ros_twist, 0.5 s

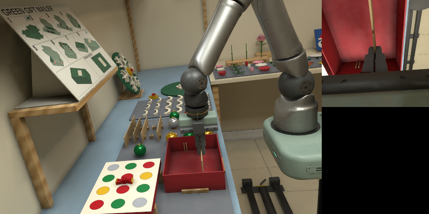R 387 203 104, 0 1 -100, -100 2 0, 2. Base. Camera 384 972 551, 13 -93 -35, -99 -8 -14

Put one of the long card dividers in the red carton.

twist: {linear: {x: 0.000, y: 0.000, z: -0.040}, angular: {x: 0.00, y: 0.00, z: 0.00}}
gripper: {position: 0.000}
cmd_vel: {linear: {x: 0.000, y: 0.000}, angular: {z: 0.000}}
